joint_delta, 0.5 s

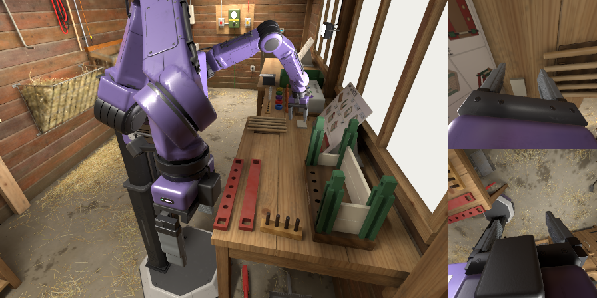R joints 158 -13 -48 115 48 -73 -39, 367 -459 328, 0 0 -100, 0 -100 0, 94. L joints 118 10 -41 87 65 -48 21, 478 547 101, 11 5 -99, -98 20 -10, 68. Torso joints 835. Base. Camera 505 -679 638, -30 80 -53, 94 34 -2

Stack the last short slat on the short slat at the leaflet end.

L287579407167462387873500 B500500500
